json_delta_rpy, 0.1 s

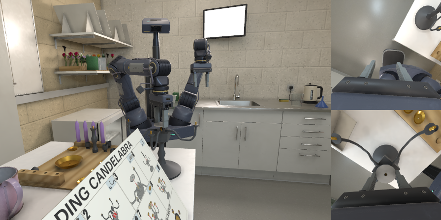R 582 -96 1115, 0 0 -100, -94 -34 0, 53. L 304 197 1244, 12 0 -99, 0 -100 0, 60. Base. Camera 1343 -249 1330, -96 22 -20, 22 97 -1

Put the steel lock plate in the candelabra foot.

{"right": {"position": {"x": 0.2, "y": 0.1, "z": -2.5}, "grip": 0.39}}
